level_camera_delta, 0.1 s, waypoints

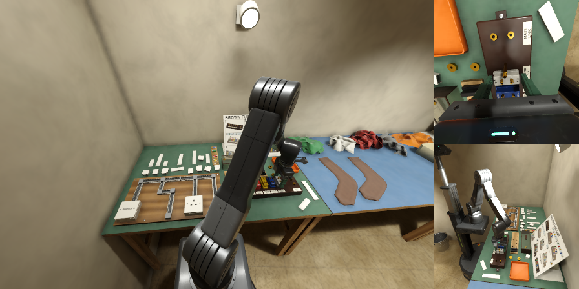R 334 635 510, 0 100 0, 8 0 -100, 63. Base. Camera 704, 0 61 79, 100 0 0

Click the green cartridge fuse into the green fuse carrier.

R498460500500499500500 B500500500
